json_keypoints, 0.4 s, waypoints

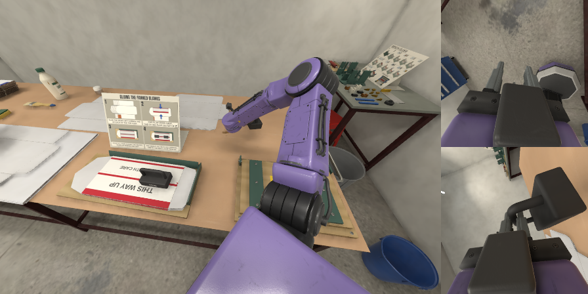R 403 -707 1029, 0 -98 -18, 13 18 -97, 14. L 507 359 926, 1 35 -94, -3 -94 -35, 45. Base. Head -50 46. Camera 105 -67 1459, 45 -53 -72, -77 -64 0
{"right": {"points": [403.1, -588.7, 1050.8, 401.1, -709.7, 1045.3, 405.5, -703.6, 1012.5]}, "left": {"points": [505.3, 316.9, 1038.7, 505.9, 328.3, 914.8, 508.1, 389.4, 937.7]}, "base": [0.0, 0.0, 0.000], "head": [-0.872, 0.803]}

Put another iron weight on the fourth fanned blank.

{"right": {"points": [439.0, -431.3, 1084.6, 459.7, -549.6, 1075.8, 461.9, -546.1, 1056.2]}, "left": {"points": [503.5, 320.5, 1038.2, 504.3, 331.4, 914.3, 506.5, 392.6, 936.8]}, "head": [-0.869, 0.804]}
